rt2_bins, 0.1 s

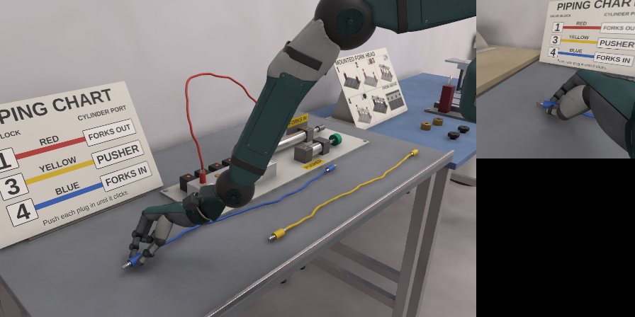R 584 466 878, 6 66 -75, 100 -1 6, 1, tips 14 34 125, 16 58 126, 6 44 65. Base. Camera -40 862 1403, 61 -68 -41, -74 -67 1

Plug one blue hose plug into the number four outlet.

0 128 116 132 118 119 132 255 128 128 128 128 128 128 128 128 128 128 128 128
